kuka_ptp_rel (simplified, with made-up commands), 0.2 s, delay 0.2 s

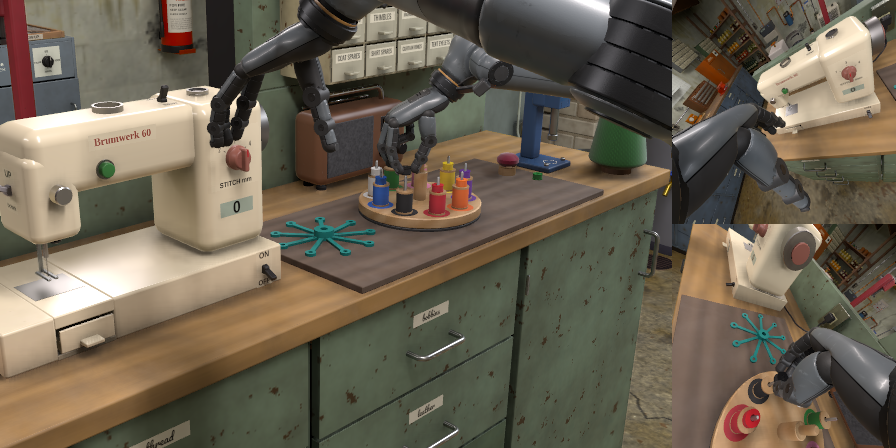R joints 43 61 -38 111 63 -64 18, 617 -170 122, 3 1 -100, 83 56 3, 12, tips 17 33 123, 25 61 124, 6 62 124, -13 42 57. L joints 74 108 -57 106 -88 69 -146, 528 356 295, 0 0 -100, -98 -21 0, 96, tips 17 13 122, 29 -106 123, 6 -107 125, -18 -107 121. Torso joints 641. Camera -10 1158 538, 47 -81 -34, -86 -50 1

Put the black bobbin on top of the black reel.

R: PTP_REL {A1 -0.36, A2 -0.06, A3 -0.15, A4 0.00, A5 -0.35, A6 0.35, A7 -0.01}
R: GRIP(0.0)
L: PTP_REL {A1 0.02, A2 0.03, A3 0.02, A4 0.06, A5 0.00, A6 0.02, A7 0.03}
